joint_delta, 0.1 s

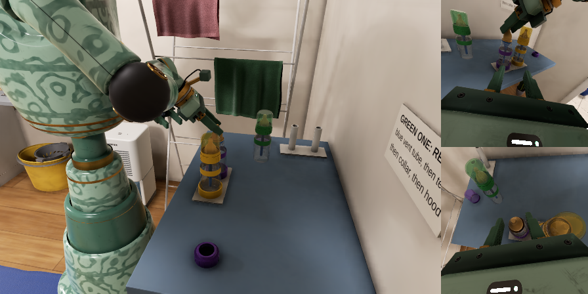R joints 55 32 -98 123 38 -107 -51, 397 -92 167, 69 3 -72, 4 -100 0, 46. L joints -29 20 -22 109 115 -32 79, 260 44 123, 56 -81 -16, -82 -57 0, 40. Torso joints 455. Base. Camera 347 -817 502, 7 87 -48, 100 -8 2

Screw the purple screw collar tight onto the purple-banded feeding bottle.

R513521567561621417528500 L500500500500499500500500 B500500500
